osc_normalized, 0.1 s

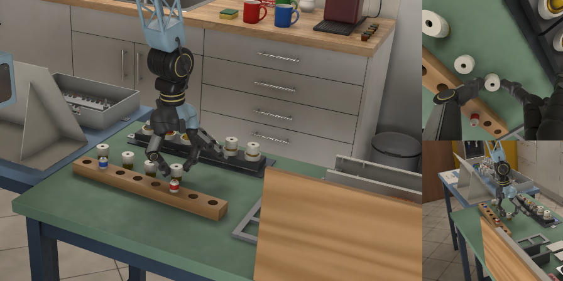R 705 -65 41, 7 -5 -100, 80 -59 8, 31, tips 0 -29 175, 30 124 157, 0 25 177, -30 121 160. Camera -410 -792 742, 79 45 -43, 51 -86 5

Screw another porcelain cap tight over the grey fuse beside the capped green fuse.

[0.000, 0.001, 0.014, 0.000, 0.000, 0.000, 0.83, 0.000, 0.015, -0.001, 0.000, 0.000, 0.000, 0.000, -0.020, -0.005, 0.000, -0.021, 0.020]
